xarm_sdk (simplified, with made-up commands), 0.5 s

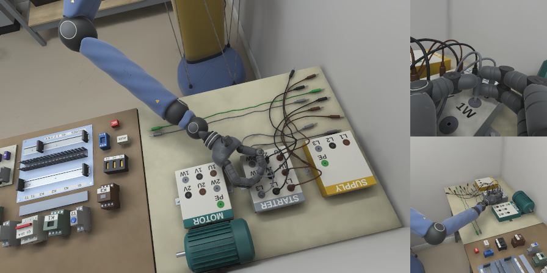R 1066 -136 93, 85 52 -5, 52 -85 8, 3, tips 0 -13 158, 15 11 160, -15 12 161. Camera 1202 -291 846, -40 4 -92, 31 95 -9
arm.set_servo_cartesian([1065.8, -136.2, 93.1, 123.1, -84.4, 88.2])
arm.set_gripper_position(15)
arm.move_thumb(0.0, -13.5, 158.0)
arm.move_index(15.2, 11.2, 159.8)
arm.move_middle(-15.2, 12.4, 160.5)

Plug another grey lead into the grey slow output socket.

arm.set_servo_cartesian([1063.4, -137.6, 88.4, 123.4, -84.4, 87.8])
arm.set_gripper_position(0)
arm.move_thumb(0.0, 4.5, 146.1)
arm.move_index(15.2, -3.3, 151.3)
arm.move_middle(-15.2, -3.9, 151.1)
